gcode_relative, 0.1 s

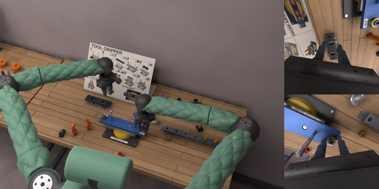R 653 63 98, 0 0 -100, 61 -79 0, 33. L 790 337 135, -1 0 -100, -93 37 1, 33. Base. Camera -379 -325 1566, 63 24 -74, 36 -93 0

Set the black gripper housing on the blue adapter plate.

T1 G91 G1 X0.3 Y-0.2 Z0.5 A0.0 B0.0 C11.5 S32.5
T2 G91 G1 X5.3 Y1.7 Z-0.4 A0.0 B0.0 C1.0 S32.7
